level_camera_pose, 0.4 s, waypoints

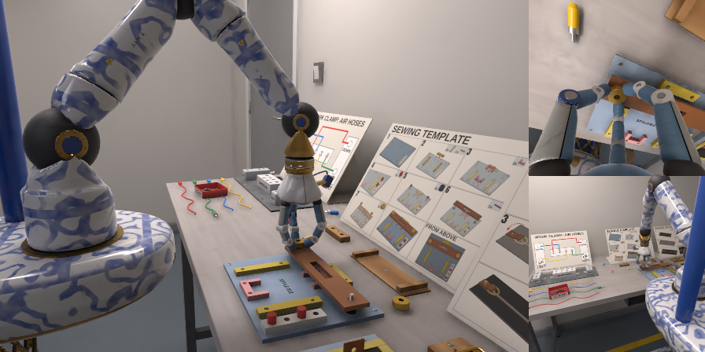R 70 315 758, 0 100 -1, 20 -1 -98, 21, tips 0 -19 146, 17 8 145, -14 12 146. Base. Camera 360, 0 22 97, 100 0 0
R518579439500600499520499402021t500500500i500500500m500500500 B500500500

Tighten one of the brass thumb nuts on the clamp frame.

R517579440500600499520499402026t500497500i502501500m498501500
